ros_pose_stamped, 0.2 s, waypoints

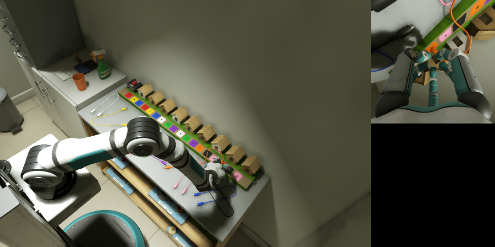R 662 -342 81, 76 15 -64, 65 -8 76, 28, tips 0 -22 147, 21 -7 147, 13 18 146, -13 18 146, -21 -6 147. Base. Camera 17 -603 1203, 51 39 -77, 66 -75 6
pose: {position: {x: 0.6619, y: -0.3418, z: 0.0809}, orientation: {x: 0.642, y: 0.637, z: 0.355, w: 0.235}}
gripper: {position: 0.0278}
thumb: {thumb_x: 0.0000, thumb_y: -0.0217, thumb_z: 0.1468}
index: {index_x: 0.0208, index_y: -0.0069, index_z: 0.1466}
middle: {middle_x: 0.0128, middle_y: 0.0183, middle_z: 0.1464}
ring: {ring_x: -0.0127, ring_y: 0.0175, ring_z: 0.1464}
little: {little_x: -0.0207, little_y: -0.0065, little_z: 0.1466}
base: {forward: 0.0000, left: 0.0000, turn_left: 0.000}

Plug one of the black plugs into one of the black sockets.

pose: {position: {x: 0.6386, y: -0.3511, z: 0.0917}, orientation: {x: 0.726, y: 0.536, z: 0.408, w: 0.141}}
gripper: {position: 0.0280}
thumb: {thumb_x: 0.0000, thumb_y: -0.0218, thumb_z: 0.1468}
index: {index_x: 0.0208, index_y: -0.0072, index_z: 0.1467}
middle: {middle_x: 0.0126, middle_y: 0.0177, middle_z: 0.1468}
ring: {ring_x: -0.0127, ring_y: 0.0175, ring_z: 0.1465}
little: {little_x: -0.0209, little_y: -0.0064, little_z: 0.1465}
base: {forward: 0.0001, left: 0.0000, turn_left: 0.000}
